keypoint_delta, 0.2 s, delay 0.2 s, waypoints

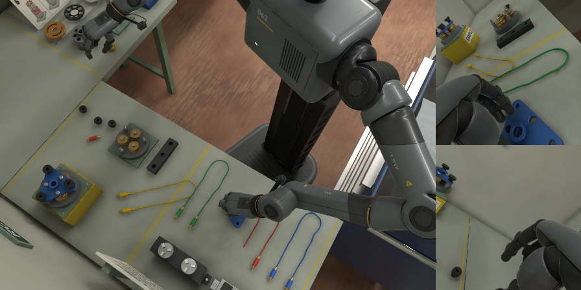R -408 949 750, -35 93 -15, -76 -37 -54, 23, tips 16 19 124, 26 74 125, 6 44 75, -13 40 66. L 54 1122 271, 0 100 -1, 97 0 -25, 42, tips 17 -18 123, 26 -76 124, 6 -76 125, -13 -40 67. Camera 2023, -1 92 40, 100 1 0

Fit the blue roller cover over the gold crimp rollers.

R500500500504502503497499498t500499500i500500500m500500500r500500500 L499518502494500502506499500t500495500i500502500m500503500r500500499
